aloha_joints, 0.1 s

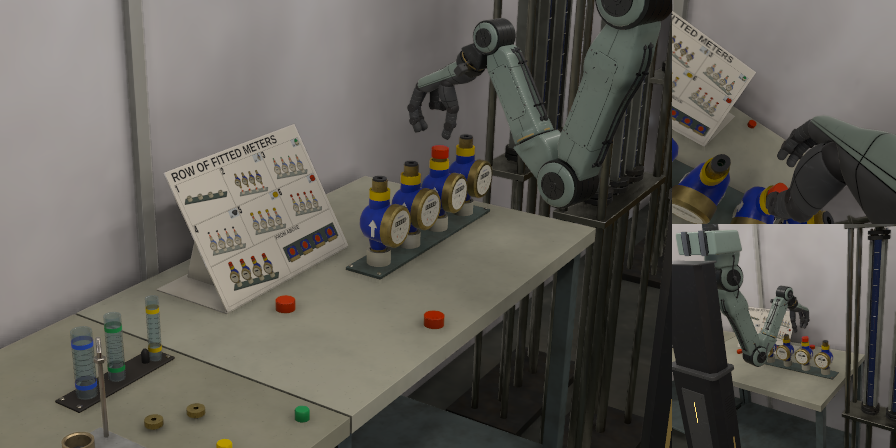R joints 14 11 136 4 -107 -5, 541 -80 261, 6 -2 -100, 99 -11 6, 51, tips 19 21 149, 31 91 150, 8 91 150, -14 48 79. Torso joints 736. Base. Camera -606 1950 941, 53 -76 -37, -82 -57 0
[0.244, 0.191, 2.374, 0.077, -1.863, -0.082, 0.44, 0.019, 0.021, 0.149, 0.031, 0.091, 0.150, 0.008, 0.091, 0.150, -0.014, 0.048, 0.079, 0.736, 0.000, 0.000, 0.000]

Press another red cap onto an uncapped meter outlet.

[0.086, 0.141, 2.443, -0.073, -1.870, 0.054, 0.45, 0.019, 0.021, 0.149, 0.031, 0.091, 0.150, 0.008, 0.091, 0.150, -0.013, 0.048, 0.079, 0.736, 0.000, 0.000, 0.000]
